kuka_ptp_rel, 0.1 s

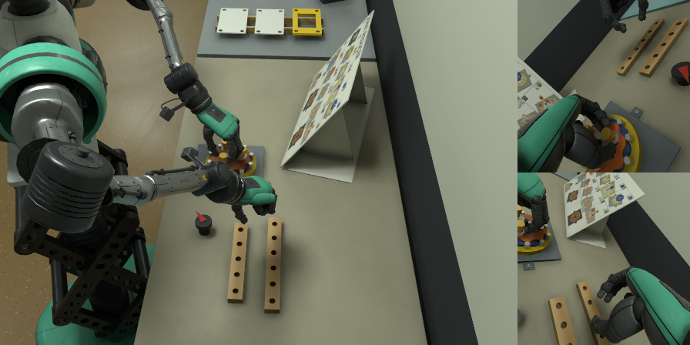R joints -3 109 -29 133 40 -21 56, 359 -299 129, 3 1 -100, 94 35 3, 30, tips 15 24 124, 23 69 125, 6 70 125, -10 40 66, -22 39 60. L joints 71 32 -103 118 29 -55 62, 355 -51 79, 2 -2 -100, -73 68 -3, 26, tips 15 -26 124, 24 -67 125, 6 -68 126, -10 -40 66, -22 -39 59. Torso joints 363. Base. Camera 141 -1041 1051, 21 67 -72, 95 -30 0

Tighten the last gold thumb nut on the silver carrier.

R: PTP_REL {A1 -0.06, A2 -0.03, A3 0.09, A4 0.00, A5 0.04, A6 -0.06, A7 -0.04}
R: GRIP(29.8)
L: PTP_REL {A1 -3.04, A2 -3.58, A3 1.97, A4 -1.32, A5 -2.26, A6 -10.29, A7 8.92}
L: GRIP(21.0)
L: SET_thumb({thumb_x -0.7, thumb_y -3.8, thumb_z 0.0})
L: SET_index({index_x 0.0, index_y 4.2, index_z 0.0})
L: SET_middle({middle_x 0.0, middle_y 5.9, middle_z -1.0})
